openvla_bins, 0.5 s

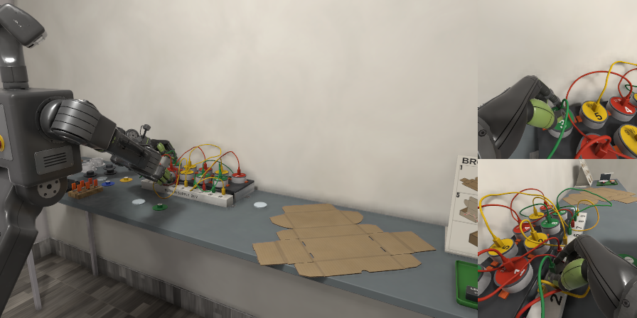R -312 89 1531, 37 54 76, 88 4 -46, 9, tips 15 29 125, 15 64 126, 6 43 74, -10 40 66, -22 39 59. L -313 -7 1689, 67 74 3, -43 42 -80, 0, tips 21 -38 123, 18 -53 126, 6 -45 62, -11 -43 56, -22 -42 51. Base. Camera 1339, 0 -97 -26

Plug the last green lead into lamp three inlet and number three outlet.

129 129 130 128 128 128 25 128 128 128 128 128 128 128 128 128 128 128 128 128 128 128 132 110 125 102 99 128 1 128 128 128 128 128 128 128 128 128 128 128 128 128 128 128 128 128 128
